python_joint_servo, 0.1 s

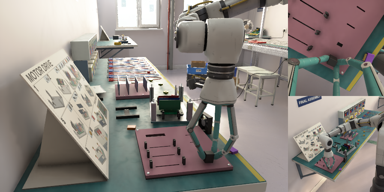R joints 67 28 -83 96 -111 87 74, 461 -14 33, 0 1 -100, -99 13 0, 11, tips 0 -26 199, 4 3 198, -3 3 199. Torso joints 421. Base. Camera 762 423 361, -25 -91 -32, -96 27 -1
arm.servo_j([1.169, 0.490, -1.450, 1.668, -1.940, 1.519, 1.295])
arm.gripper.move(0.011)
arm.move_thumb(0.000, -0.026, 0.199)
arm.move_index(0.004, 0.003, 0.198)
arm.move_middle(-0.003, 0.003, 0.199)
torso.move(0.421)
base.move(0.000, 0.000, 0.000)

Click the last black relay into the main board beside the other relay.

arm.servo_j([1.171, 0.489, -1.449, 1.663, -1.936, 1.520, 1.290])
arm.gripper.move(0.056)
arm.move_thumb(0.000, 0.015, 0.183)
arm.move_index(-0.038, -0.022, 0.170)
arm.move_middle(0.039, -0.022, 0.170)
